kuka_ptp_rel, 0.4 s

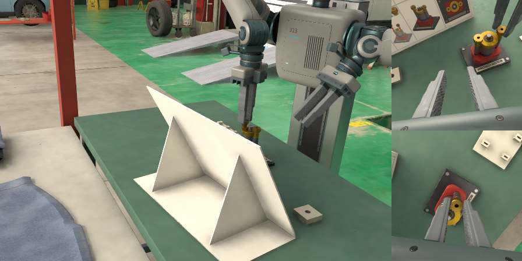R joints 123 -4 -129 85 -47 59 152, 594 82 128, 0 0 -100, -100 -5 0, 24. L joints 95 71 -88 136 -109 60 39, 556 254 168, 54 -34 -77, -53 -85 0, 40. Torso joints 657. Camera 1553 751 564, -68 -62 -39, -69 73 5

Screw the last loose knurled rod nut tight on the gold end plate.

R: PTP_REL {A1 -1.54, A2 1.38, A3 2.74, A4 0.11, A5 -3.31, A6 1.94, A7 -12.66}
R: GRIP(38.9)
